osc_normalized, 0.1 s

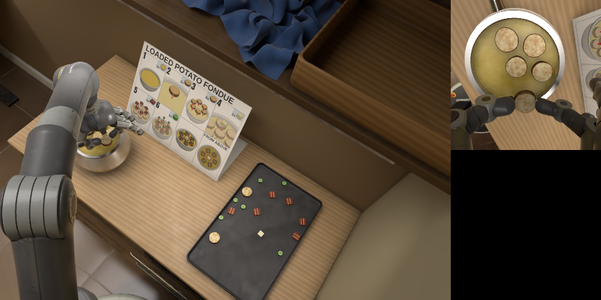R 415 505 933, 5 -1 -100, 100 -7 5, 26, tips 0 -27 158, 30 100 174, 0 23 161, -30 100 173. Base. Camera 285 -141 1923, 36 35 -87, 79 -61 8

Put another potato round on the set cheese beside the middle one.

[0.000, 0.009, -0.008, 0.003, 0.004, 0.009, 0.85, 0.000, 0.000, 0.000, 0.000, 0.000, 0.000, 0.000, 0.000, 0.000, 0.000, 0.000, 0.000, 0.000, 0.000, 0.000]
